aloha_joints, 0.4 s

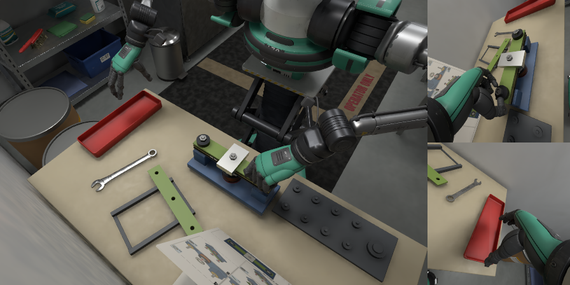R joints 88 102 -81 139 -118 64 -125, 404 -341 956, 0 2 -100, 98 -19 -1, 96, tips 15 -12 123, 21 106 124, 4 106 125, -13 107 122, -28 104 102. L joints 124 72 -118 124 95 -48 0, 447 180 955, -1 2 -100, -65 76 2, 16, tips 17 -25 106, 17 -69 108, 7 -44 74, -10 -40 66, -21 -39 59. Torso joints 234. Base. Camera 772 282 1542, -46 -38 -80, -60 80 -3
[2.170, 1.264, -2.067, 2.159, 1.656, -0.829, -0.003, 0.17, 0.017, -0.025, 0.106, 0.017, -0.069, 0.108, 0.007, -0.044, 0.074, -0.010, -0.040, 0.066, -0.021, -0.039, 0.059, 1.534, 1.776, -1.409, 2.421, -2.059, 1.121, -2.174, 1.00, 0.015, -0.012, 0.123, 0.021, 0.106, 0.124, 0.004, 0.106, 0.125, -0.013, 0.107, 0.122, -0.028, 0.104, 0.102, 0.234, 0.000, 0.000, 0.000]

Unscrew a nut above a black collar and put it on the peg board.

[1.933, 1.087, -1.836, 1.815, 2.220, -1.162, -1.109, 0.17, 0.017, -0.025, 0.106, 0.017, -0.069, 0.108, 0.007, -0.044, 0.074, -0.010, -0.040, 0.066, -0.021, -0.039, 0.059, 1.526, 1.778, -1.399, 2.421, -2.056, 1.120, -2.175, 1.00, 0.015, -0.012, 0.123, 0.021, 0.106, 0.124, 0.004, 0.106, 0.125, -0.013, 0.107, 0.122, -0.028, 0.104, 0.102, 0.233, 0.000, 0.000, 0.000]
